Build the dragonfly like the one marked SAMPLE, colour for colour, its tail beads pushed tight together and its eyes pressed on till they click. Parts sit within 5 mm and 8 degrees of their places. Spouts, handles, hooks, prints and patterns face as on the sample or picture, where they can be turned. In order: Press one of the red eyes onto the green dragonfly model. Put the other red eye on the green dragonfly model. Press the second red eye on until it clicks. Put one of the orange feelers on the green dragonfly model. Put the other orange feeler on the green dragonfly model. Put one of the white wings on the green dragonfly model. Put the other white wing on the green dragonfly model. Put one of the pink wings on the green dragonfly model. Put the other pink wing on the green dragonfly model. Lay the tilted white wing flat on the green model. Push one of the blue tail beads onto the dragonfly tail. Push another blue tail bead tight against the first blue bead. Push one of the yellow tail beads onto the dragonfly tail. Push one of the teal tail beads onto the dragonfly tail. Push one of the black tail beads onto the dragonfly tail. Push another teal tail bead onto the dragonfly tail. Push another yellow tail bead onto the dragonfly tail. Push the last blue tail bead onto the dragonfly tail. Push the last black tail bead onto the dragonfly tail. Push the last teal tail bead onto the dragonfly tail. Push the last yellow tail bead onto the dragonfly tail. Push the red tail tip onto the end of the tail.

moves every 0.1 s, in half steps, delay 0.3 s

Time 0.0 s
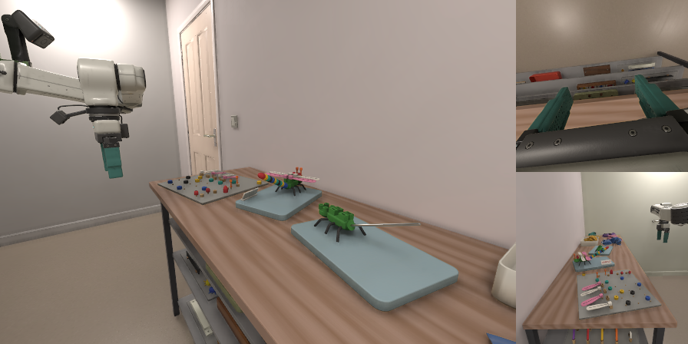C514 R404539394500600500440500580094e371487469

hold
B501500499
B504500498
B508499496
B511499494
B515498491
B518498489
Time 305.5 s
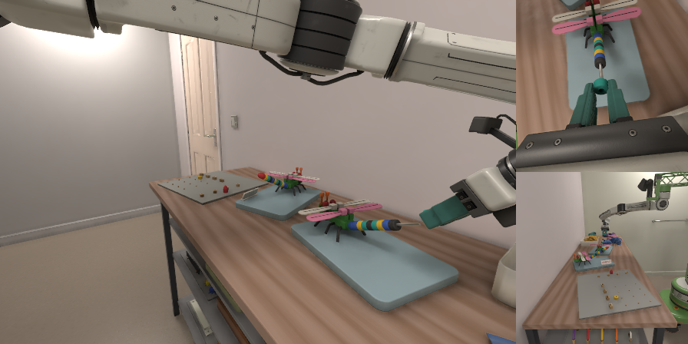C514 R572549342474571565593500537020e519478337

R498522502502498500500
R497522505e501508494
R497514506
R497506508
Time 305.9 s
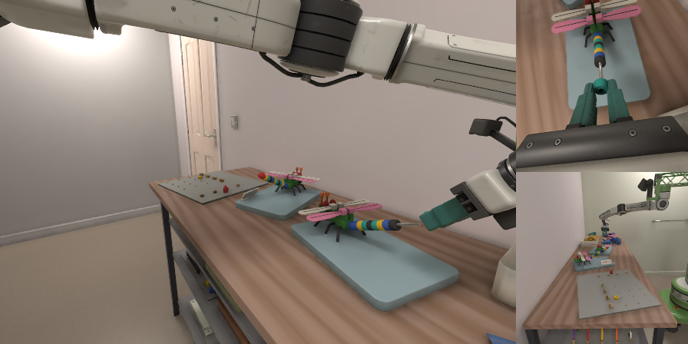C514 R572552342473571566593500538020e519479336

R495506509
R495504509
R495504509
R494506513
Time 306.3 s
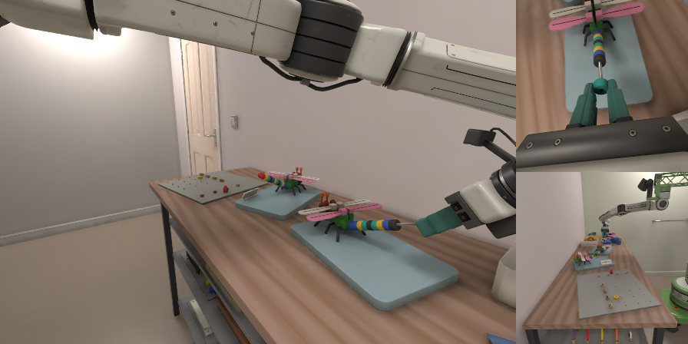C514 R571554344473570566592500538020e519480337

R493508519
R491510521
R491508519
R494504513
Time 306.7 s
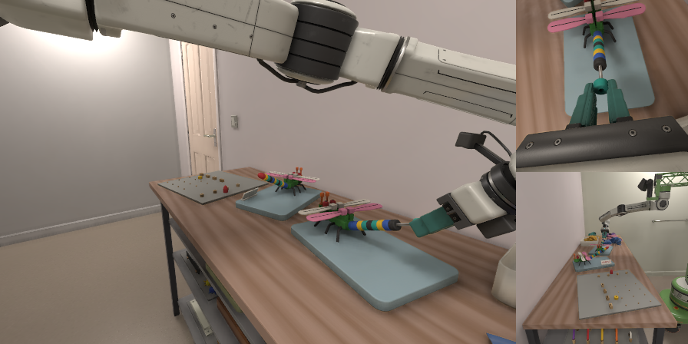C514 R570555346473570566592500538020e518480339

R499502504
R500500500
hold
R500498500500500500513
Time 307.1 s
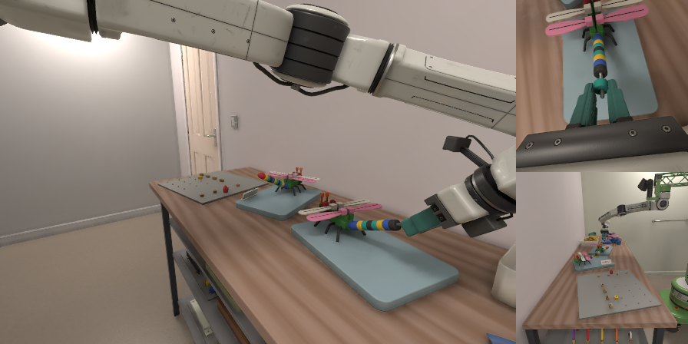C514 R569557349473570566592500538020e516481341

hold
hold
hold
hold
hold
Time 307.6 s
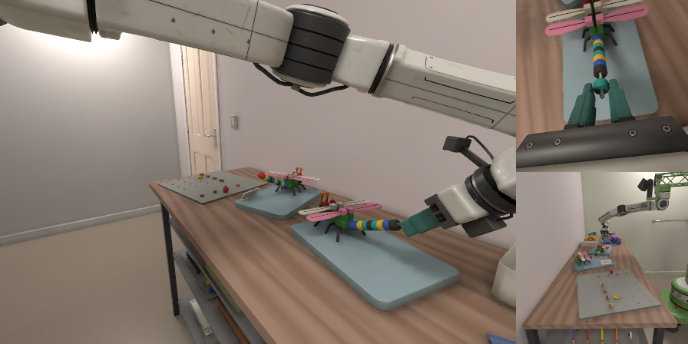C514 R569557349473570566592500538032e516481341

hold
hold
R498478502
R497458505
